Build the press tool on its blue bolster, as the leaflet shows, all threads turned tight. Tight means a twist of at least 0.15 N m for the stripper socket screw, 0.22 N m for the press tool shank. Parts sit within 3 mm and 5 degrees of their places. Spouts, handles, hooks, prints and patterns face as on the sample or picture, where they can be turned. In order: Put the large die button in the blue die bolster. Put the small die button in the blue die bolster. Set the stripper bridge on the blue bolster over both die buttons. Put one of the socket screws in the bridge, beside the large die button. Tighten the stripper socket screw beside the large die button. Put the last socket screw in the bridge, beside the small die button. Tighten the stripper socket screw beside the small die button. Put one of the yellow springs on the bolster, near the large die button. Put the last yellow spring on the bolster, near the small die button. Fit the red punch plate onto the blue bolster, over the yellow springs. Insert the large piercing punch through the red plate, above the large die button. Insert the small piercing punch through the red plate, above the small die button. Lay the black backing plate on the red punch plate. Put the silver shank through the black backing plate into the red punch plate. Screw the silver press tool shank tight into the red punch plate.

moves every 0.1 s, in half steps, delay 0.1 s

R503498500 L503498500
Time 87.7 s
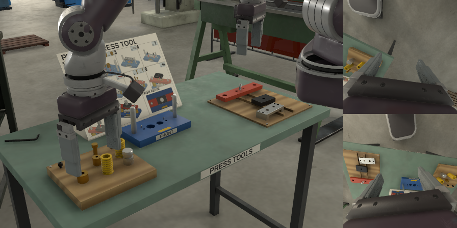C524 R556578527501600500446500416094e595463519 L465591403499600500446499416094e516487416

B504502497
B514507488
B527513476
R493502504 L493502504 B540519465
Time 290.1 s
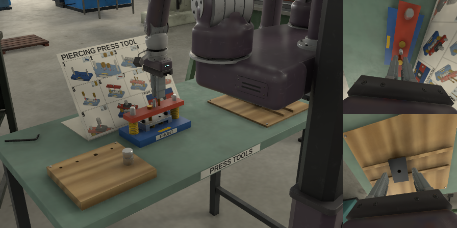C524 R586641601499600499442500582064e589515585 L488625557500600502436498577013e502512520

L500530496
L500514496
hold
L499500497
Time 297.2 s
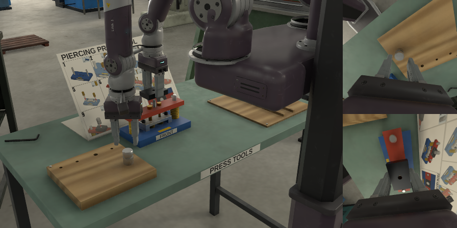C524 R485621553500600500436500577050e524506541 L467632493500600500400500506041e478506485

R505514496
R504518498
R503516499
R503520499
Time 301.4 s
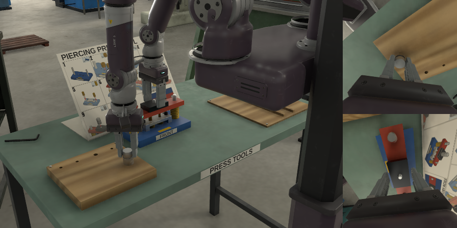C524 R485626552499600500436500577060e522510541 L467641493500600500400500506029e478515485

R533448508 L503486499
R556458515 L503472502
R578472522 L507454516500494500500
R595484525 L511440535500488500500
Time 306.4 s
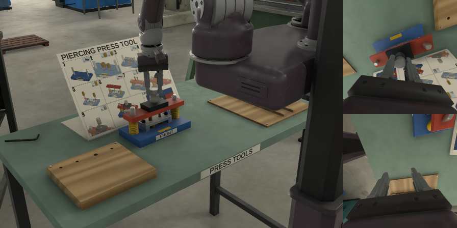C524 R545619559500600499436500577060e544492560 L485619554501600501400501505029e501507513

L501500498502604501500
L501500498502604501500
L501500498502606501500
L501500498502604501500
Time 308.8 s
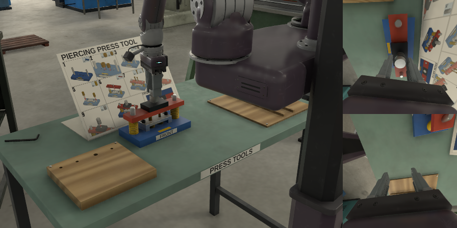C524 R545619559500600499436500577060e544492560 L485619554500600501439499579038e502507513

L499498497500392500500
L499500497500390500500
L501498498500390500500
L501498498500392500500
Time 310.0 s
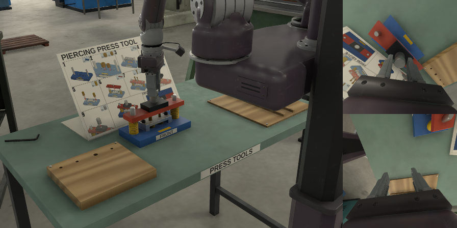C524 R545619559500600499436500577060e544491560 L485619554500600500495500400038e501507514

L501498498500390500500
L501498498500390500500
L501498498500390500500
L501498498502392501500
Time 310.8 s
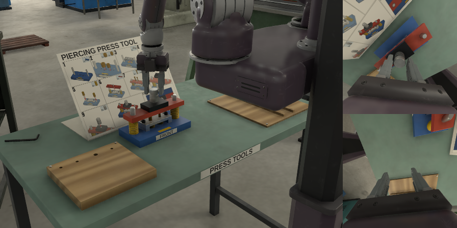C524 R545619559500600499436500577060e544492560 L485619554500600500600500500038e501507514

L501498498
hold
L501498498500500500462
hold
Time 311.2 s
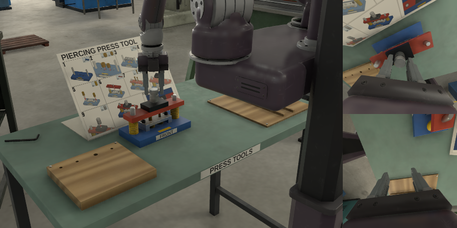C524 R545619559500600499436500577060e544491560 L485619554500600500600500510029e501507513

hold
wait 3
L501498498502546501500
L501498498502592501500
L501498498500608500500
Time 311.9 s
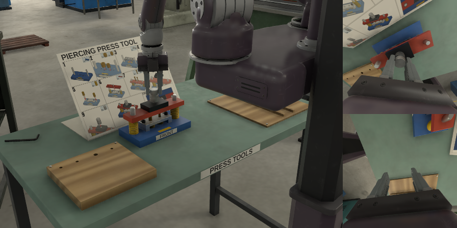C524 R545619559500600499436500577060e544492560 L485619554500600501599500487029e501507513

L501498498500608500500
R501498498 L501498498500610500500
L503498499500612500500
L503498499500610500500
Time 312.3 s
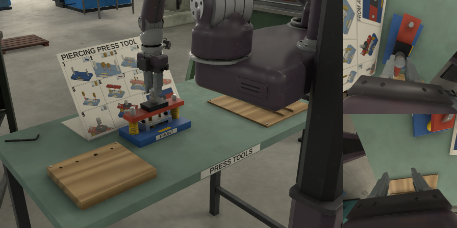C524 R545619559500600499436500577060e544491560 L484619554500600500559500419029e501507513

L504498498500610500500
L504498498500610500500
L502498497500610500500
L502500497500610500500
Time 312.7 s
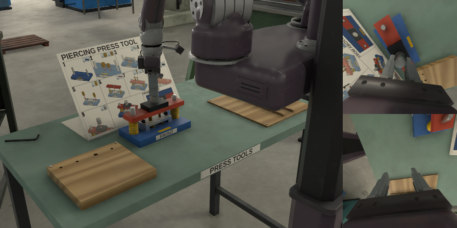C524 R544619559500600499436500577060e544491560 L484619554500600501482500402029e501507514

L502500497500610500500
L502498497500610500500
L502500497500610500500
L502500497500610500500
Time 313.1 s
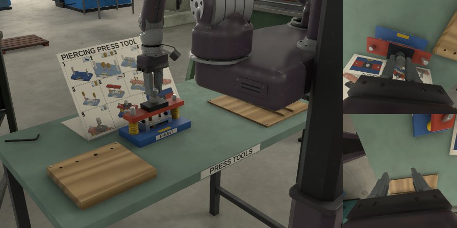C524 R545619559500600499436500577060e544491560 L485619555499600501416500445029e501507514

L502498497500610500500
L500498496500608500500
L500500496500610500500
L500498496500610500500
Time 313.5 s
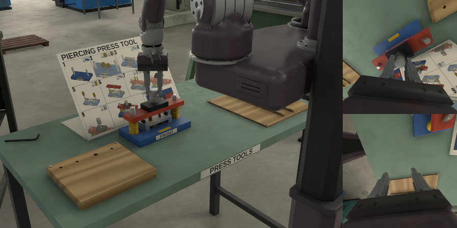C524 R545619559500600499436500577060e544491560 L485619555499600501403499523029e501507514

L500498496500610500500
L500500496500610500500
L500498496500610500500
Re499500502 L500498496500610500500e500506496
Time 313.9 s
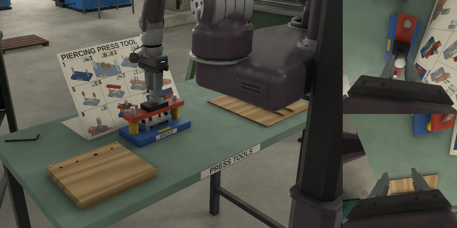C524 R545619559500600499436500577060e544491560 L485619555500600501450499587029e501507514

L500500496500610500500
L499500497500610500500
L499500497500610500500
L499500497500610500500
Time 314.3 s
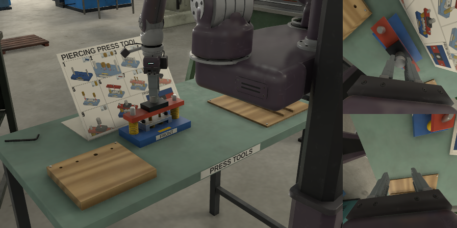C524 R545619559500600499436500577060e544491560 L485619554500600501529499596029e501508513

L499498497500602500510
L499498497500564500509
L501498498500522500500
L501498498
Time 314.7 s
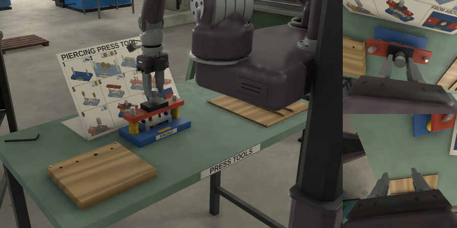C524 R544619559500600499436500577060e544491560 L485619554500600500577500563038e501507514

L501498498502492501500
L501498498502454501500
L501498498500414500500
L501498498500394500500
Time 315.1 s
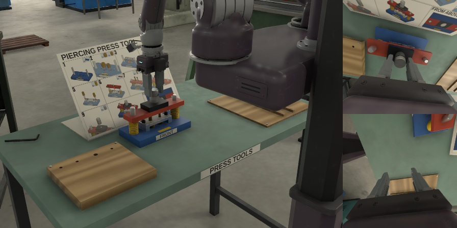C524 R545619559500600499436500577060e544491560 L485619554500600501561499579038e501507514

L501500498500392500500
L501498498500392500500
L501498498500390500500
L501498498500390500500
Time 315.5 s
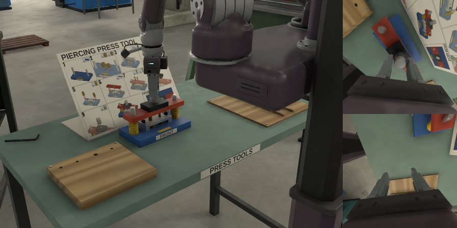C524 R545619559500600499436500577060e544491560 L485619554500600501486499599038e501507514

L501498498500390500500
L501498498500390500500
L501498498500390500500
L501498498500392500500
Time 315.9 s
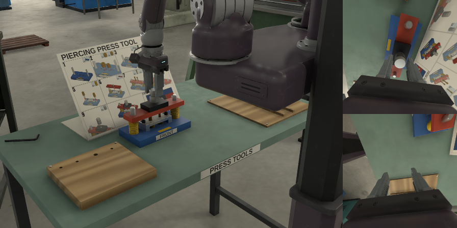C524 R545619559500600499436500577060e544491560 L485619554499600501418499557038e501507514

L501498498500390500500
L499498497501390498500
L499498497501392498500
L501498498500392500500
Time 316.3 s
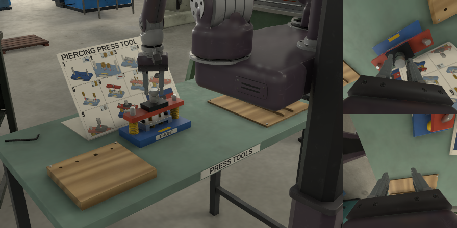C524 R545619559500600499436500577060e544491560 L485619554500600501402500480038e501507514

Re499500502 L502500497500390500500e502506497
L502500497500390500500
L501498498500390500500
L501498498500390500500
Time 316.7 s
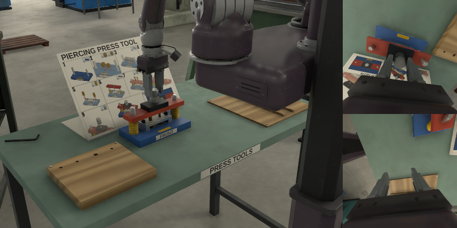C524 R545619559500600500436500577060e544491560 L485619554499600501447500415038e502508514

L501498498500392500500
L501498498500390500500
L501498498500390500500
L501498498502390501500
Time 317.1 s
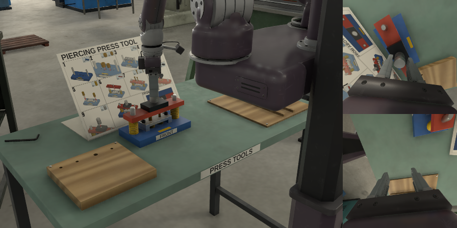C524 R545619559500600499436500577060e544491560 L485619554500600500525500403038e501508514

L501498498502390501500
L501498498500390500500
L501498498500390500500
L500498500500390500500
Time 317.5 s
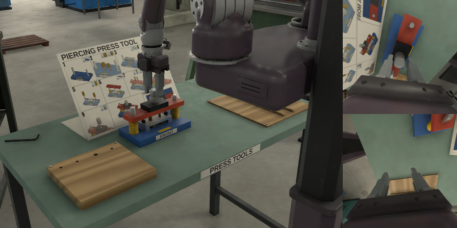C524 R545619559500600499436500577060e544491560 L485619554500600500588500452038e501507514

L501498498502398501500
L501498498502436501500
L501498498500478500500
hold
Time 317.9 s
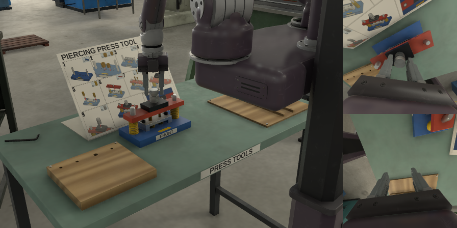C524 R545619559500600499436500577060e544491560 L485619554500600501600500509038e501507514

L499498497500500500462
hold
hold
hold
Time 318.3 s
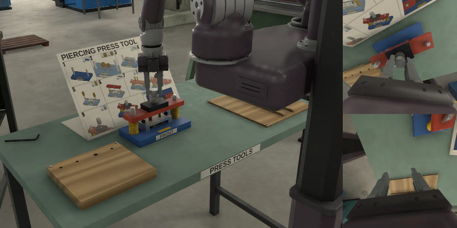C524 R545619559500600499436500577060e544491560 L485619554500600500600500509029e501507514

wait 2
L501498498500546500500
L501498498500590500500
L501498498500608500500
L501498498500610500500
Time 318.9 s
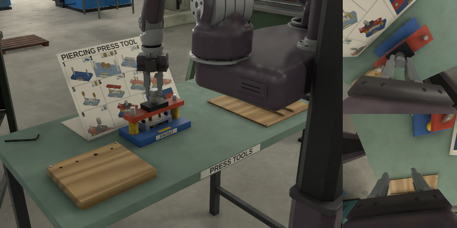C524 R545619559500600499436500577060e544491560 L485619554500600500595500468029e501507514

L501498498500610500500
L502498497500608500500
L502498497500610500500
Re499500502 L502498497500610500500e500506496
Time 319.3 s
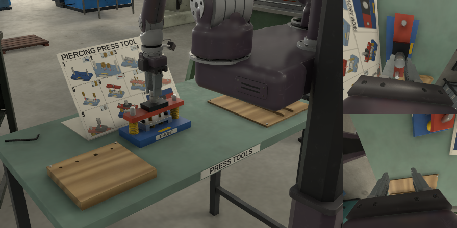C524 R544619559500600499436500577060e544491560 L485619554499600501542501409029e501507514

L502498497500610500500
L502498497500608500500
L502498497500608500500
L502498497500610500500
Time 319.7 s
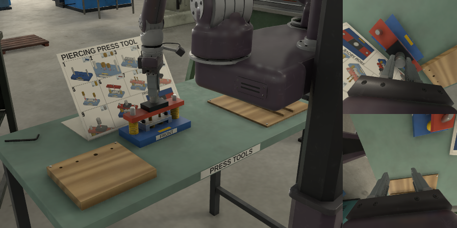C524 R545619559500600499436500577060e543491560 L485619554499600501463500407029e502508513

L502498497500612500500
L502498497500608500500
L502498497500610500500
L502498497500610500500
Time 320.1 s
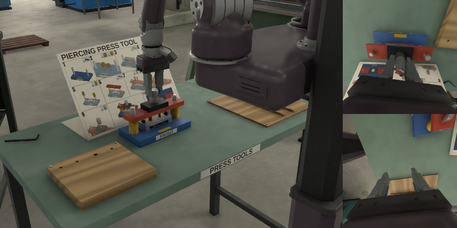C524 R545619559500600499436500577060e544491560 L485619554499600501407500463029e502507514

L502498497500610500500
L500498496500610500500
L500498496500608500500
L500498496500608500500
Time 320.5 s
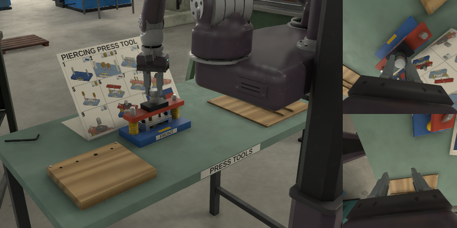C524 R545619559500600499436500577060e544491560 L485619554500600501410499543029e501507514

L500498496500608500500
L500498496500610500500
L500498496500610500500
L499498497500608500500
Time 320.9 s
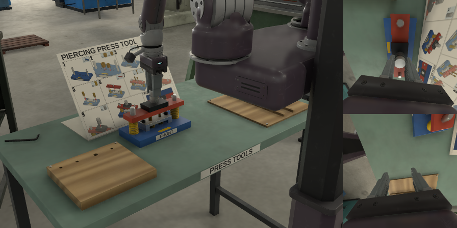C524 R545619559500600499436500577060e544491560 L485619554500600501469499595029e501507514

L499498497500610500500
L499498497500610500500
L499498497500608500500
L499498497502602501510
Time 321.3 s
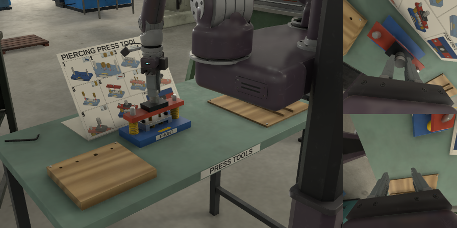C524 R545619559500600499436500577060e543491560 L485619554500600501547500588029e501507514

L501498498502566501509
L501498498500524500500
hold
L501498498500492500500
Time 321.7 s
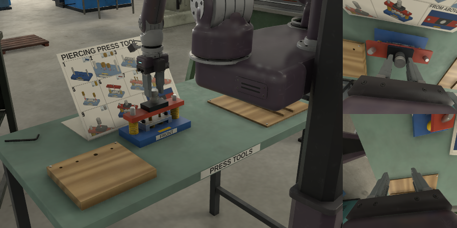C524 R545619559500600499436500577060e543491560 L485619554500600501578500563038e501507514

L502498497500454500500
Re499500502 L502498497500414500500e501506494
L501498498500394500500
L500498500500390500500
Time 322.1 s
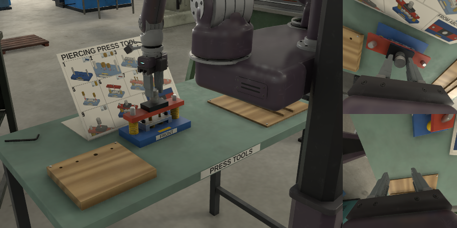C524 R545619559500600499436500577060e543491560 L485619554500600501545499590038e501508513

L499500497500390500500
L499498497500390500500
L501498498500392500500
L501498498500390500500
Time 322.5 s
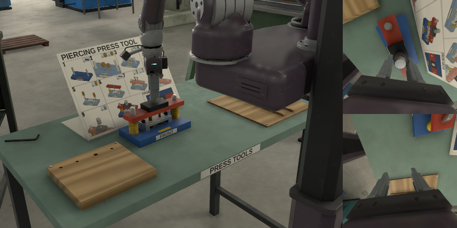C524 R545619559500600499436500577060e543491560 L485619554500600501465499594038e501508513

L501498498500390500500
L501498498500392500500
L501498498500392500500
L501498498500392500500
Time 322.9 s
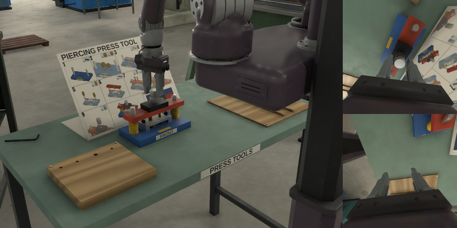C524 R545619559500600499436500577060e543491560 L485619554500600501408499540038e501508514

L501498498500390500500
L502500497500390500500
L501498498501390498500
L501498498501390498500
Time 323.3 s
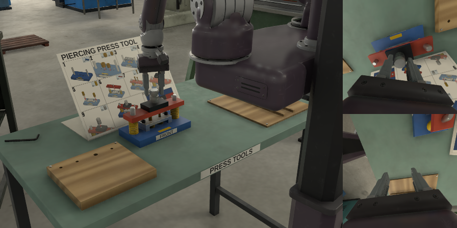C524 R545619559500600499436500577060e543491560 L485620554499600501408500460038e501508514

L501498498500390500500
L501498498500390500500
L501498498500390500500
L501498498500390500500
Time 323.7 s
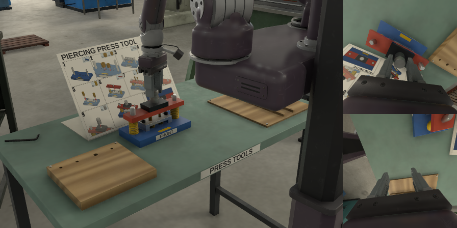C524 R545619559500600499436500577060e543491560 L485619554500600501466501406038e501507514

L501498498500390500500
L501498498500390500500
L501498498500390500500
L502498497500390500500
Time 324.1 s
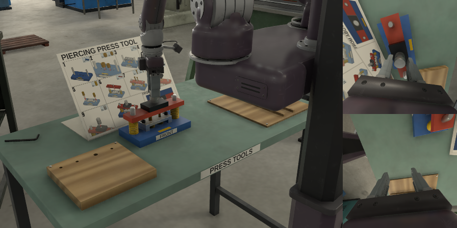C524 R545619559500600499436500577060e543491560 L485619554500600500545500411038e501507514

L500500496500392500500
Re499500502 L499500497502392501500e501506494
L501498498502390501500
L501496498500398500500
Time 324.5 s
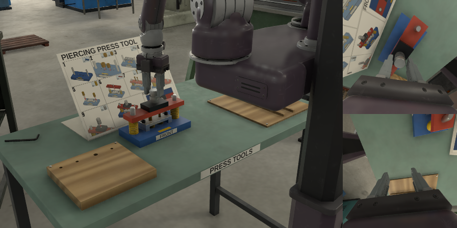C524 R545619559500600499436500577060e543491561 L485620554500600501596501471038e501508513

L501498498500436500500
L500500500500476500500
L501498498
L501498498500500500462
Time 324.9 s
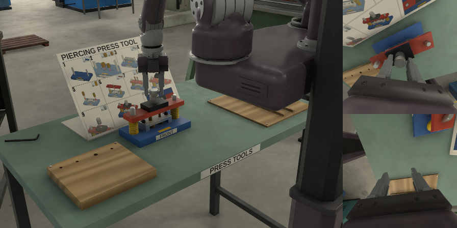C524 R545619559500600499436500577060e543491561 L485620554500600500600500510038e501508514

hold
hold
hold
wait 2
L501498498500546500500
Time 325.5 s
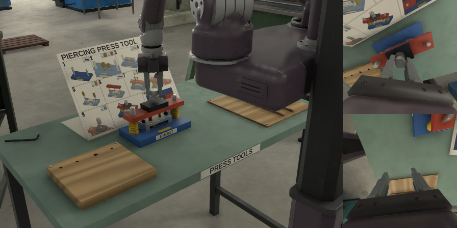C524 R545619559500600499436500577060e543491561 L485619554500600500600500510029e501508514

L501498498502590501500
L501498498502608501500
L501498498500610500500
L501498498500608500500
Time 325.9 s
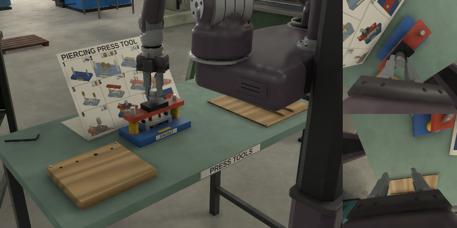C524 R544619559500600499436500577060e543491561 L485620554500600501586501449029e501508514

L501498498500610500500
L501498498500610500500
L502498497500608500500
L502498497500610500500
